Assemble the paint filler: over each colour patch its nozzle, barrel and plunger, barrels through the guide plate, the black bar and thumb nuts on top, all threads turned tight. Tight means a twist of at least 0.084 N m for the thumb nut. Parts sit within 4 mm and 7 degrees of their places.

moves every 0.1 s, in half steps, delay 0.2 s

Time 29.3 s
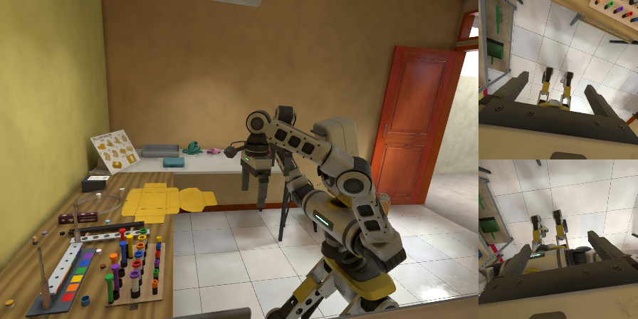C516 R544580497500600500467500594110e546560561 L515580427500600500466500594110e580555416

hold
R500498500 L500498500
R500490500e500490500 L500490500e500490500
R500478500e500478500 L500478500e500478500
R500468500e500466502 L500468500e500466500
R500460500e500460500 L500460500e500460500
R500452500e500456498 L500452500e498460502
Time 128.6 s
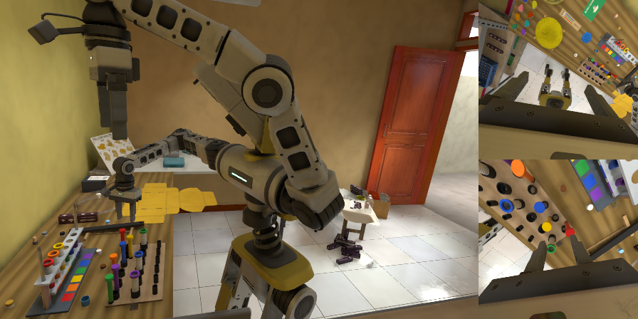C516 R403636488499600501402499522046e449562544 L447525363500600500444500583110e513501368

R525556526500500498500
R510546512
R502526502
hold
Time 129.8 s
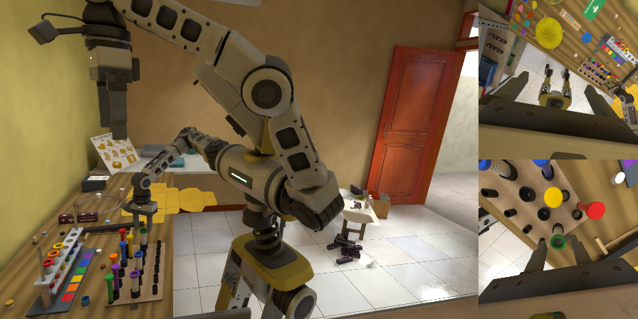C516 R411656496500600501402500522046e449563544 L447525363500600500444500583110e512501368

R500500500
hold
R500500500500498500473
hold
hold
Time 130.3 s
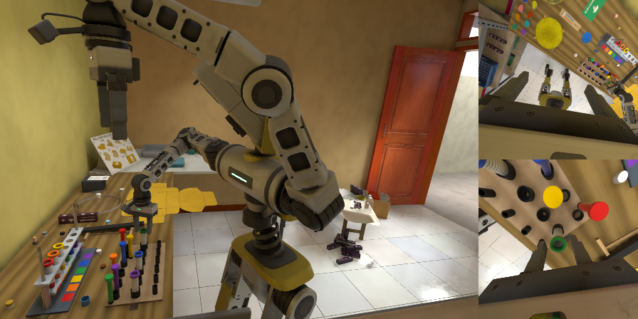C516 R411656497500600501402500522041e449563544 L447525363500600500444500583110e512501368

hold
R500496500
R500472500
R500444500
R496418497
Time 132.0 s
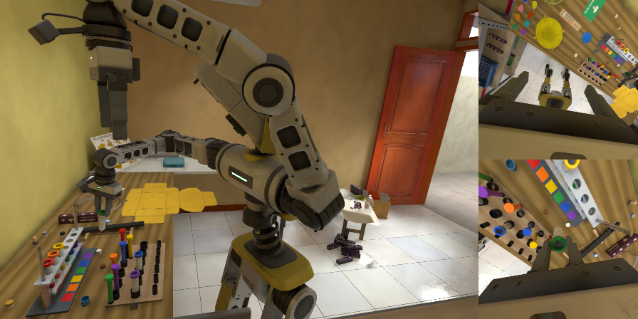C516 R378625469484599505404483521029e426566523 L447525363500600500444500583110e513501368

R426516439502500512500
R451530461501500510500
R478538483
R494526499
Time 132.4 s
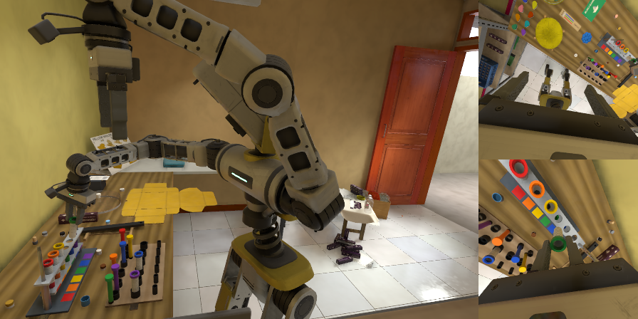C516 R362627455476597507405475521029e418569508 L447525363500600500444500583110e513501368

hold
R500502500
hold
hold
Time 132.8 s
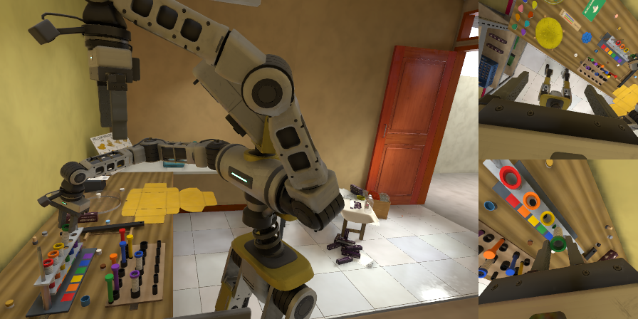C516 R360632454475597507406474521029e418571508 L447525363500600500444500583110e513501368

hold
R500512500
R500522500
R502520500500500502500
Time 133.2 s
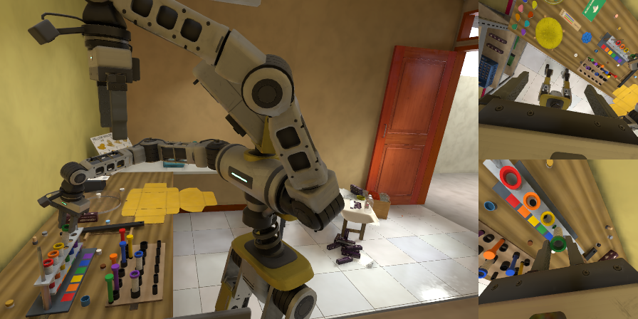C516 R360633454475597507406474521029e418571507 L447525363500600500444500583110e513501368

R502512498498500500500
R498508500498500488500
R490506503495500475500
R483510504493500467500
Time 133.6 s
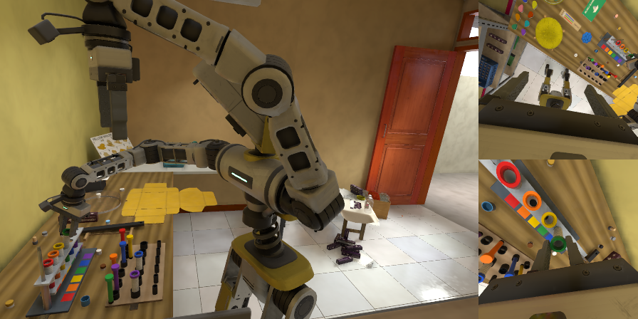C516 R360636454478597506405477521029e418572506 L448525363500600500444500583110e513501368

R481518505493500467500
R487530504495500479500
R494538501e497510479
R498542500
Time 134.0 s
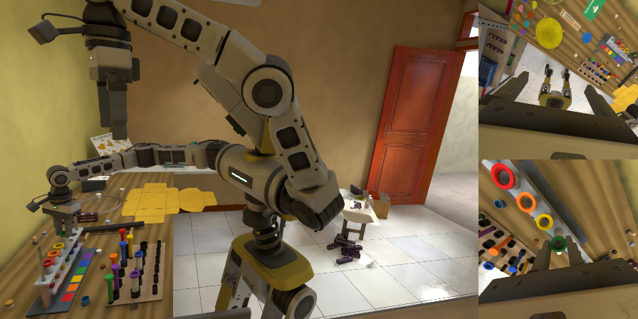C516 R357640455500600501402499522029e415575497 L447525363500600500444500583110e513501368

R500544500
R500556502
R501560504
R501536504502498498500
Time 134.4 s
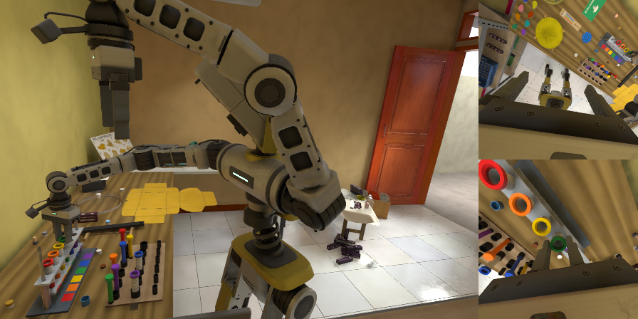C516 R357644455499600500403499523030e415576495 L449525363499600500444500583110e513501368

R503512507
R503506507
hold
hold
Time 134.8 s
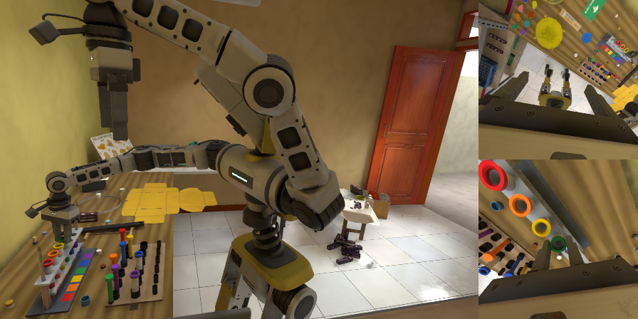C516 R356644455499600500402499521029e415576496 L447525363500600500444500583110e513501368

hold
R502504502502500498517
hold
hold
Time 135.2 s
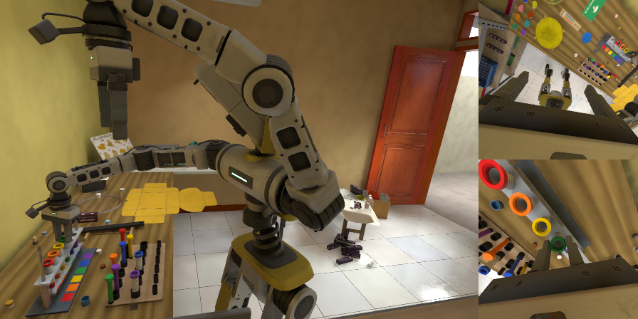C516 R357644455499600500402499521038e415576496 L447525363500600500444500583110e513501368

R500500502
R500496502
R504476501
R512458500
R544460502
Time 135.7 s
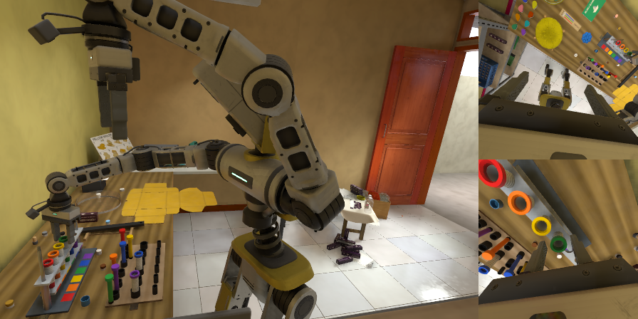C516 R357643455500600501402499521046e415575496 L447525363500600500444500583110e513501368

R578474503e520482570
R598488504e526482574
R602494505
R602498505
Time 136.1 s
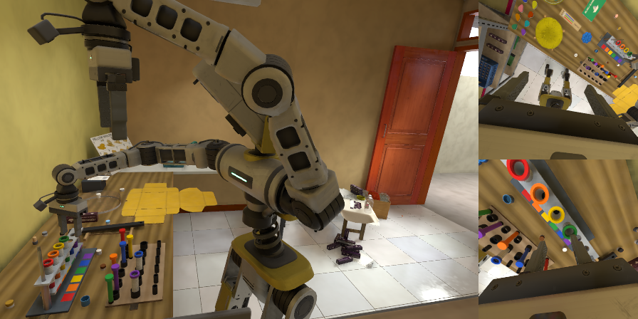C516 R369636456499600501402499521046e419571509 L447525363500600500444500583110e513501368

R600500504
R603504503
R603508503501500496500
R600514504
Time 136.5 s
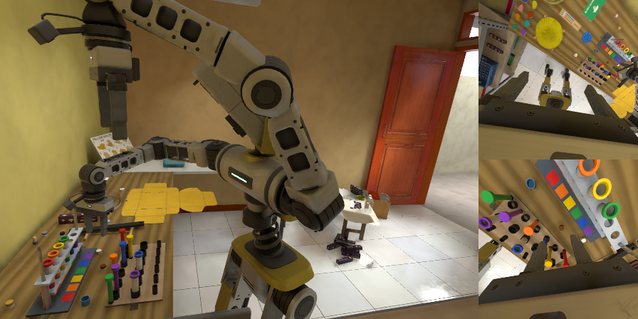C516 R390635457498600501402498521046e425570520 L447525363500600500444500583110e512501368

R596522504
R588536505
R572548502
R546550503
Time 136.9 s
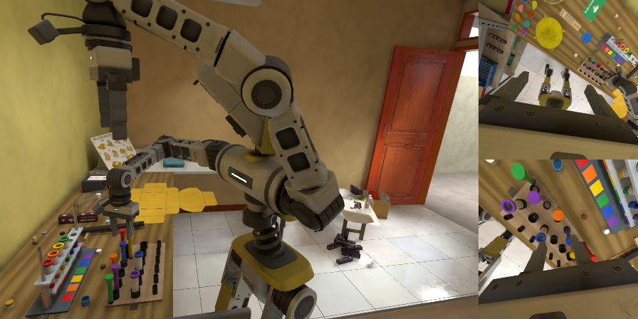C516 R412639457500600501402499521046e429571526 L447525363500600500444500583110e512501368

R520542501
R506524499
hold
hold
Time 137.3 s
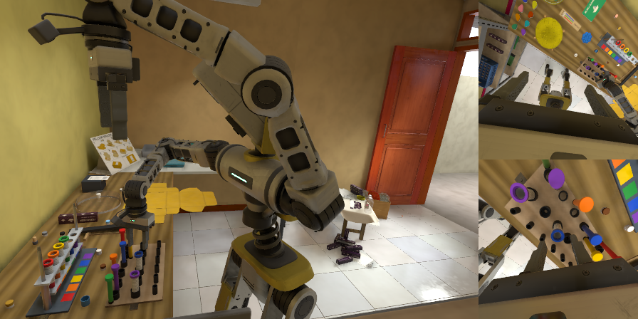C516 R420649458500600502402500521046e429573525 L447525363500600500444500583110e512501368

hold
R498516500
R498532500
R500536500
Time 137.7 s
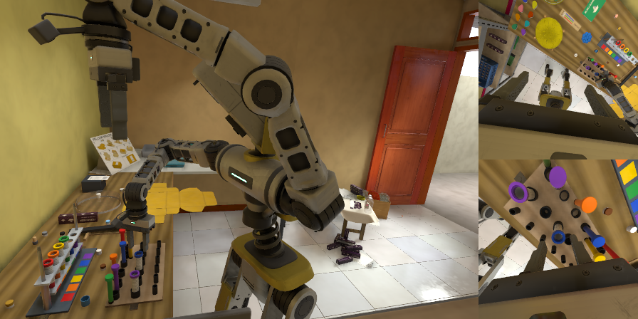C516 R420650458500600501402500521046e429574525 L447525363500600500444500583110e512501368

R500530500
R502518502
hold
hold
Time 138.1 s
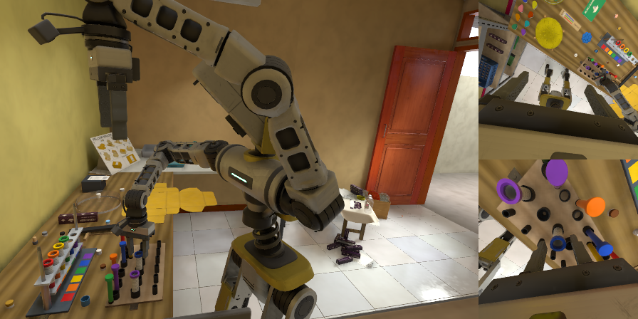C516 R420656458500600501402500521046e428576524 L447525363500600500444500583110e512501368

hold
R500498500500500500473
hold
hold
hold
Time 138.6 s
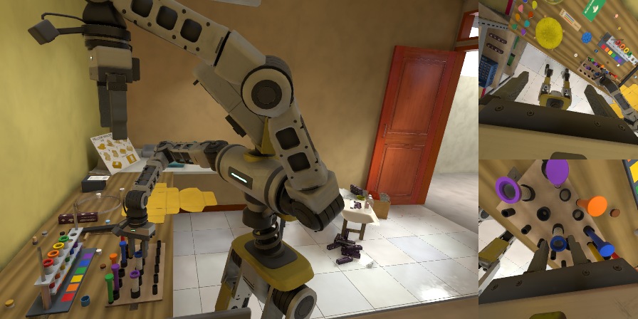C516 R420656458500600501402500521029e428576524 L447525363500600500444500583110e512501368

R498484500e498486500
R498456500
R494428499
R486408500
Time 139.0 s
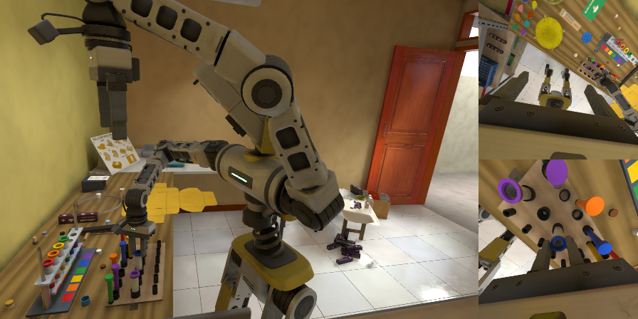C516 R420652458500600501402500521029e428573525 L447525363500600500444500583110e513501368

R465404505500500502500
R440414508501500504500
R416434510503502508500
R400454510504500515500
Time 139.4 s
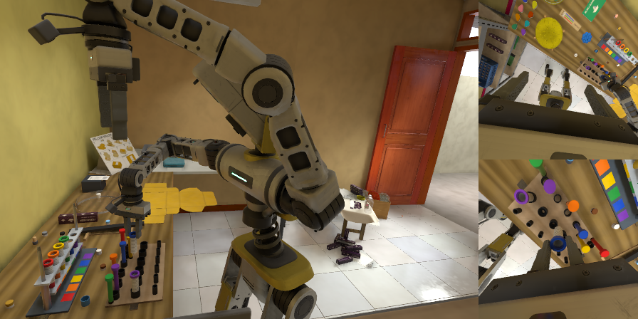C516 R412632459498600501402498521029e430568527 L448525363500600500444500583110e513501368

R389474512504500517500
R385488514504500517500
R385496514504500517500
R385500514503500519500
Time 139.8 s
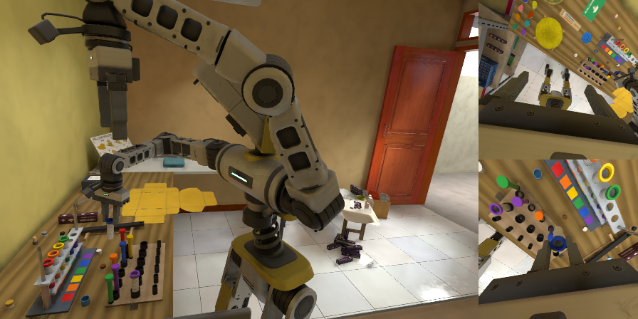C516 R389625461488599504403488522029e427567524 L447525363500600500444500583110e513501368

R385506514504500517500
R389512512504500515500e477502462
R412522510503500510500e482504467
R449534505501500506500e489508478
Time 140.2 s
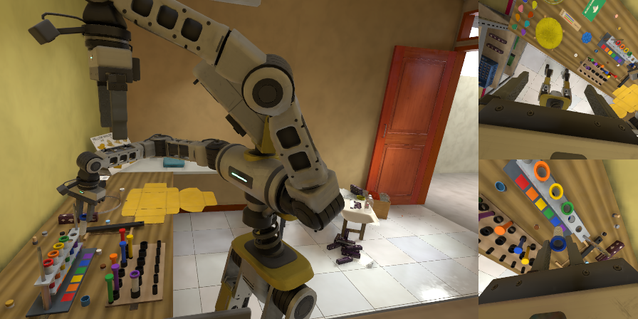C516 R365626464478597506405477521029e422568517 L447525363500600500444500583110e513501368

R479532503
R494518501
hold
hold
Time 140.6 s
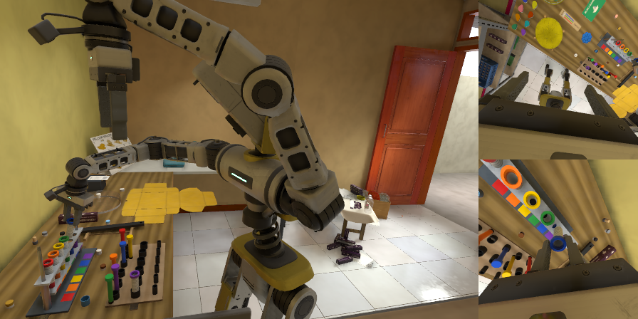C516 R358632465475597507406474521029e421570513 L447525363500600500444500583110e513501368

hold
hold
hold
R500500498
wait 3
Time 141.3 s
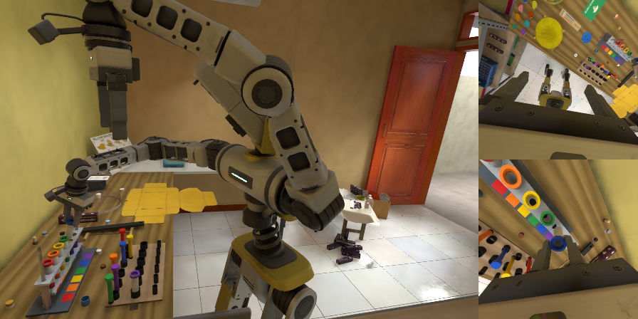C516 R358632465475597507406474521029e421570513 L447525363500600500444500583110e513501368

R500512500
R500522500498500500500
R502520500
R502512500498500498500
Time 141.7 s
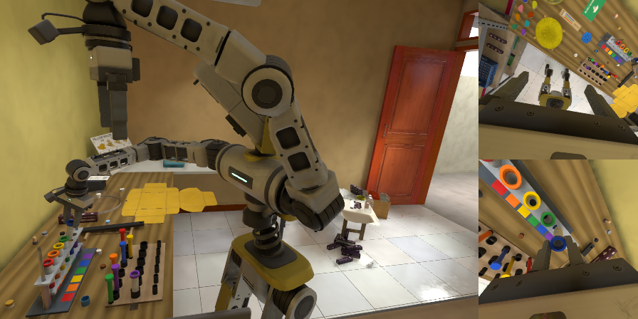C516 R358634465475597507406474521029e421571513 L447525363500600500444500583110e513501368

R498508502498500488500
R490506503495500477500
R481510503492500469500
R479518503493500467500
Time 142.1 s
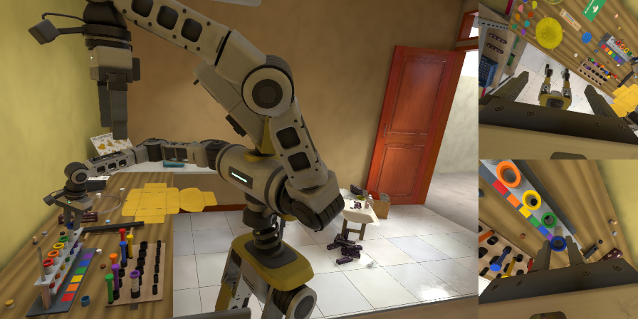C516 R357636465484599504404484522029e419572510 L447525363500600500444500583110e513501368

R488528502495500479500
R496538501
R500542502500500500500
R500544502
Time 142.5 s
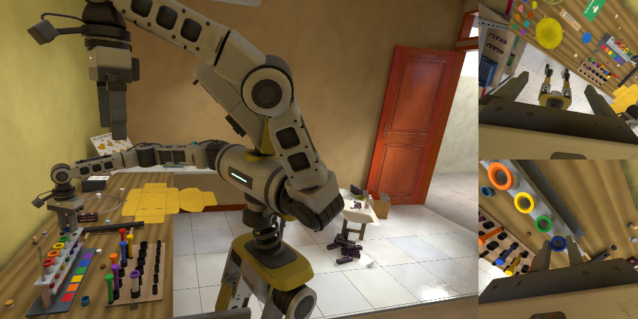C516 R354642466500600500402500522029e416575501 L447525363500600500444500583110e513501368

R500560502
R500560502
R503538505
R503512505
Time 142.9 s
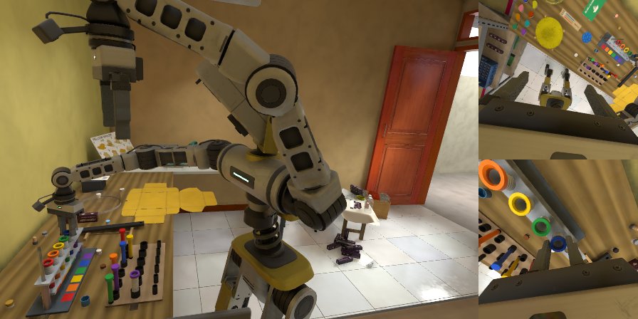C516 R354644465499600499403499523030e416576499 L449525363499600500444499583110e513501368

R503506505
R503506505
hold
hold
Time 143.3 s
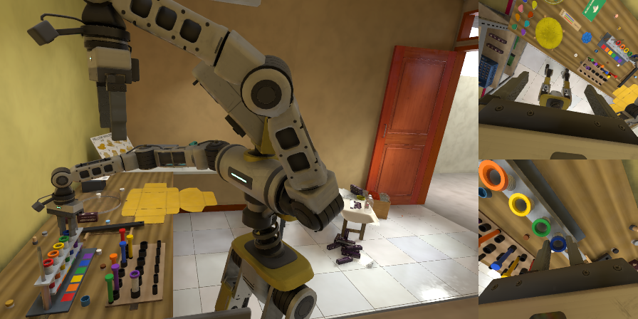C516 R354644465500600499402500522029e416576500 L448525363500600500444500583110e512501368

R501506504502500498517
hold
hold
hold
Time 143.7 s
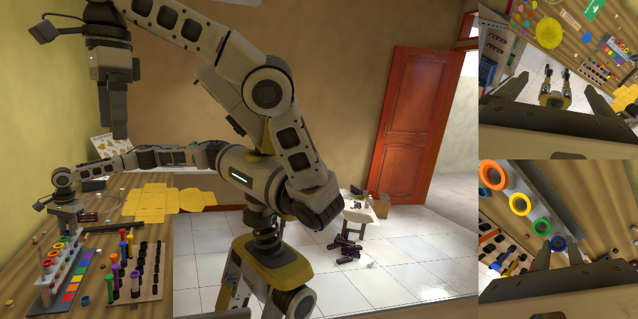C516 R354644466500600500402500522046e416576500 L447525363500600500444500583110e513501368

R502494500
R504472499502500498500
R513452494504500499500e499474510
R546456478506500499500e504474527
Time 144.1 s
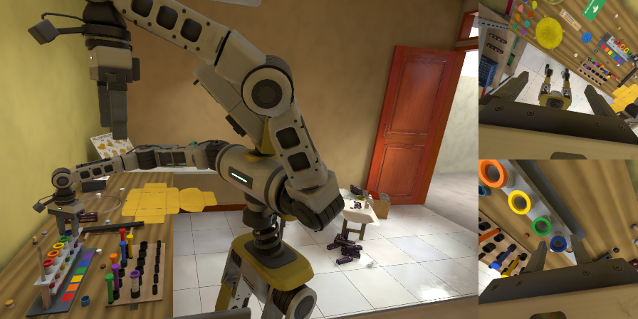C516 R355642466501600501402501522046e416575500 L447525363500600500444500583110e513501368

R580476465508500499500e511484538
R595490459508500499500
R598496453508500497500
R600502454508500497500
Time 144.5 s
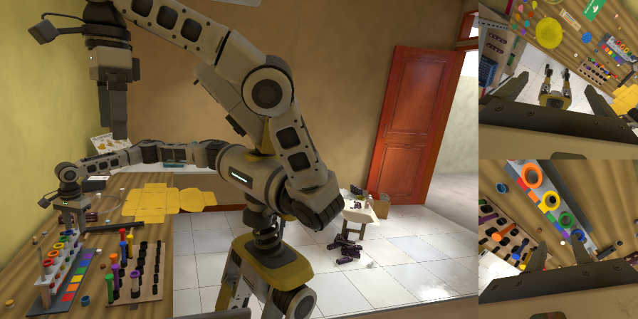C516 R369635459501600506402499521046e418571507 L447525363500600500444500583110e513501368

R600502452507500497500
R600502454507502497500
R600500454507500497500
R600502454507500497500e490500472
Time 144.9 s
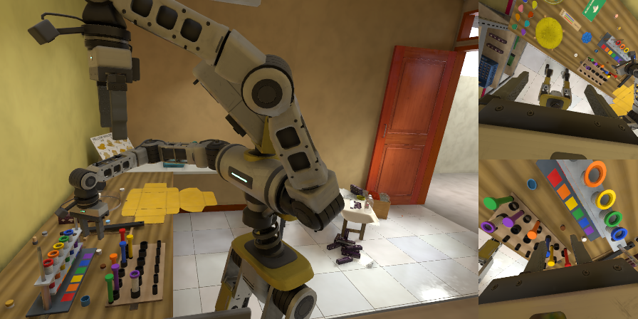C516 R390635449502599512402499522046e418572508 L447525363500600500444500583110e513501368

R598502453508500497500
R598504453508500497500
R595510455507500497500
R582532461507500497500
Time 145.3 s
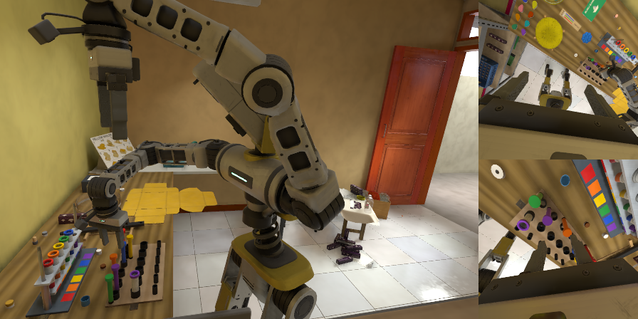C516 R412636439503598518402499522046e416573500 L447525363500600500444500583110e513501368

R565556469
R539560481502500498500
R517550492
R502528498
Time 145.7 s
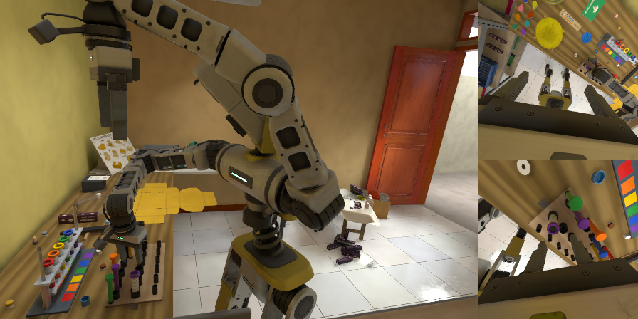C516 R426645432504597522402500521046e415580491 L447525363500600500444500583110e513501368

R500510500
hold
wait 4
R498498500
hold
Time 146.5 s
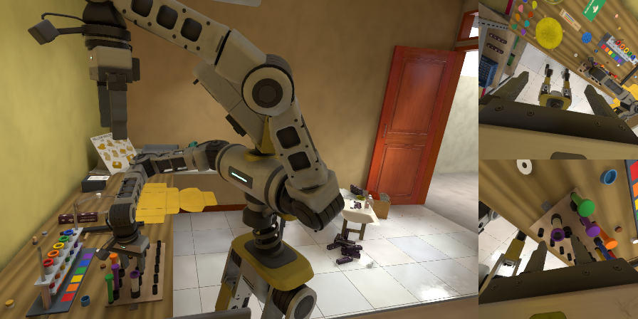C516 R426649432505598522402500521046e415582490 L447525363500600500444500583110e513501368

hold
hold
R500516500
R502532500
R502536500
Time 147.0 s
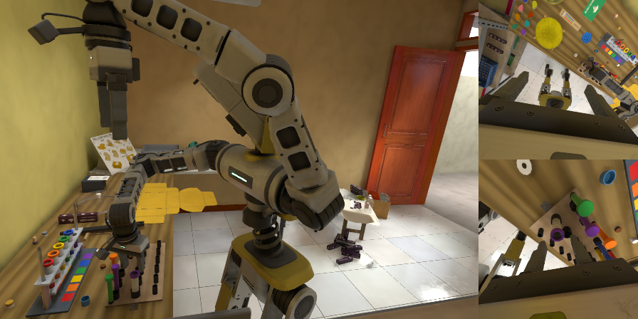C516 R426649432504598522402500521046e415582490 L447525363500600500444500583110e513501368

R500530500
R500516500
R500506500
hold
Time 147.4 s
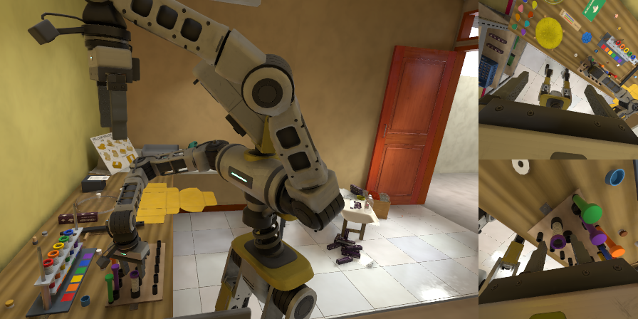C516 R426656432505597522402500522046e416585489 L447525363500600500444500583110e513501368

R500500500
R500500500500500500473
hold
hold
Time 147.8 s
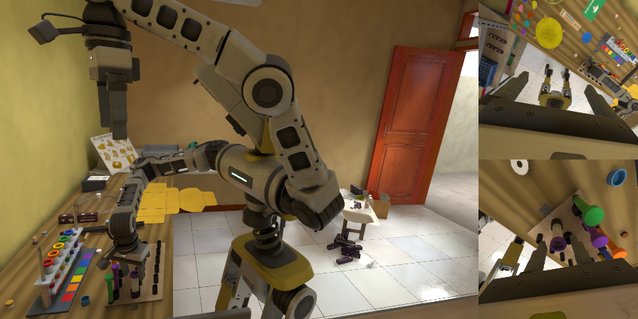C516 R426656432505598522402500521038e416585489 L447525363500600500444500583110e513501368

hold
R500494500
R500470500
R500442500e493472505
R500418500e491458509
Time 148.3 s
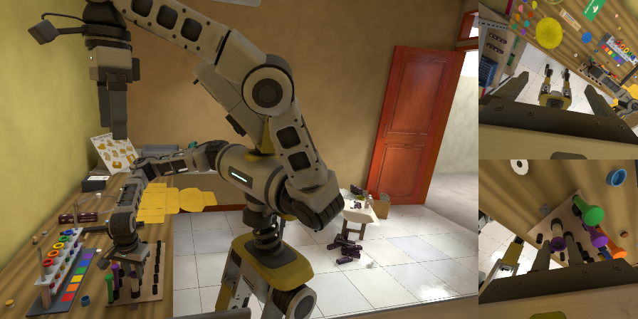C516 R426655432505597522402500521029e416584490 L447525363500600500444500583110e513501368

R498400502
R495392503
R489394507
R476400515502500502500
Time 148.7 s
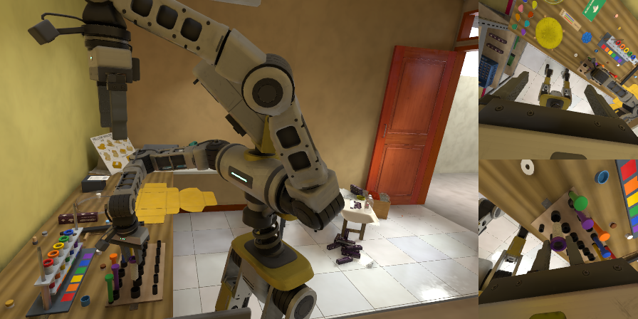C516 R426636432504598521402500521029e414575492 L447525363500600500444500583110e513501368

R460412525501500504500e500440526
R438446540501500506500e505448539
R416482553503500508500
R405500559503500510500
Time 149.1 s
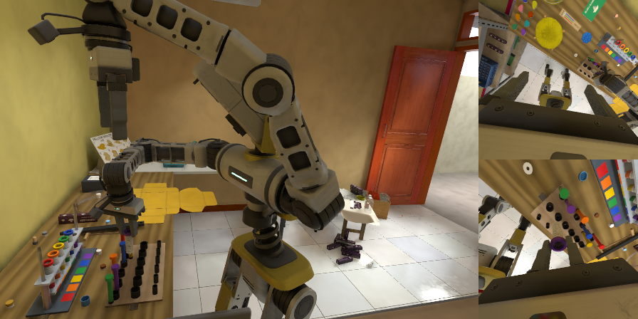C516 R419616436502598522402497521029e414564498 L447525363500600500444500583110e513500368

R403500559503500510500
R405500557503500510500
R405500557502500512500
R405500559502500512500
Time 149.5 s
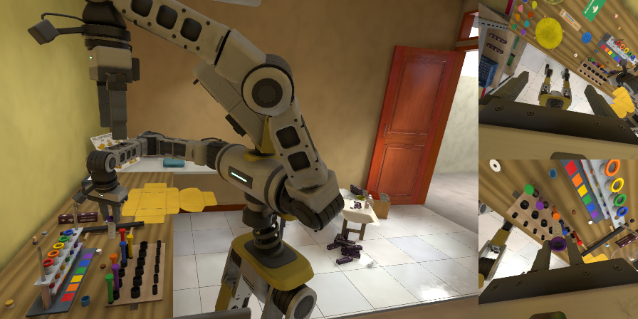C516 R399615449496597523403491521029e417563507 L447525363500600500444500583110e513501368

R405500559503500510500
R405500557503500510500e507492509
R405500557502500512500
R405504555502500512500
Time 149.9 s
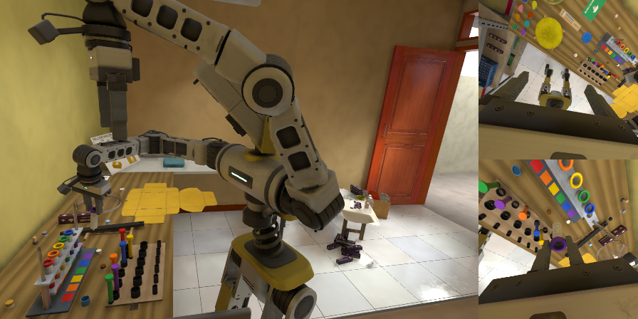C516 R378615461489596525404483521029e419563511 L447525363500600500444500583110e513501368

R412514552503500510500
R434546539503500508500
R458574522
R480574509
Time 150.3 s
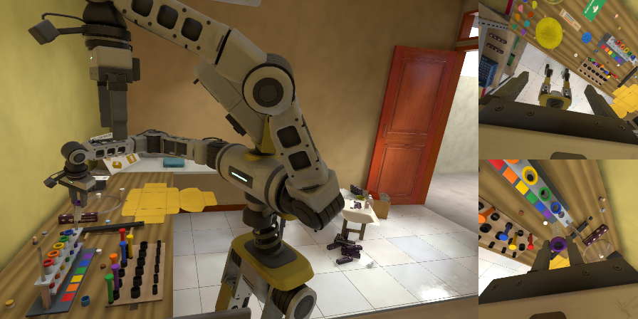C516 R359617473482595526405476522029e419564511 L447525363500600500444500583110e513501368

R494556501
R500530498
hold
hold
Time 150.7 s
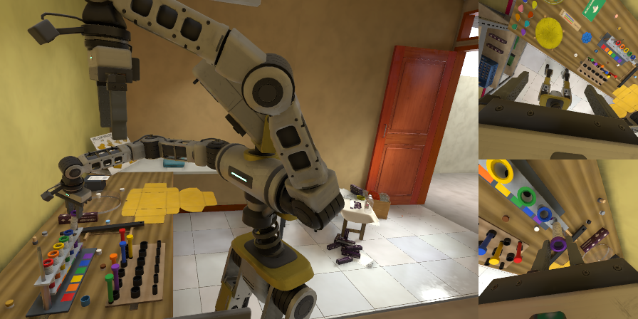C516 R355631476481594527406474521029e418568509 L447525363500600500444500583110e513501368

hold
R500514498499500504500
R500524498
R502522498
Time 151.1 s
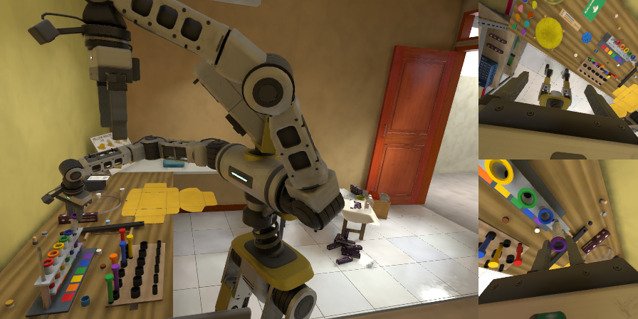C516 R355633475479594527406473521029e419569509 L447525363500600500444500583110e513501368

R502512498
R498508500497498490500
R490506503495500475500
R481510503492500469500
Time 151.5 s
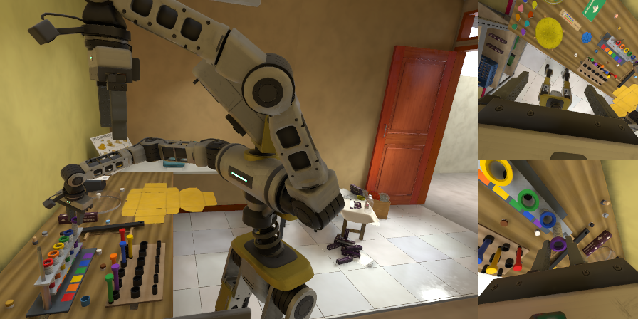C516 R356636475481595526405476521029e418570508 L448525363500600500444500583110e513501368

R479514503493500467500
R487524504495500479500
R496536501
R499542504500500500500
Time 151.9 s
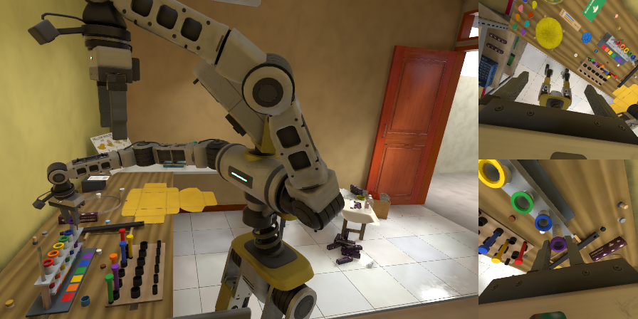C516 R352639476503598521402498522029e414573495 L447525363500600500444500583110e513501368

R498542502
R500554500
R500562500
R500544502
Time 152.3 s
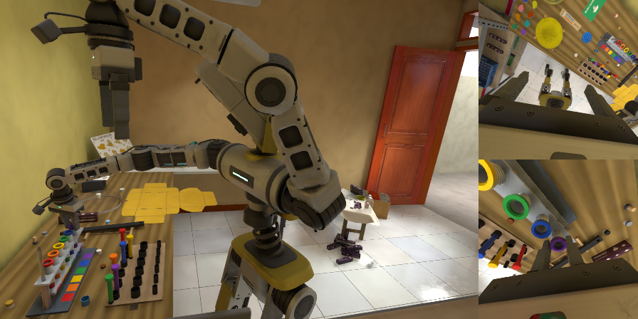C516 R352644476502598522403497522030e414575492 L449525363499600500444500583110e513500368

R502514502
R501504504
R502502502
hold
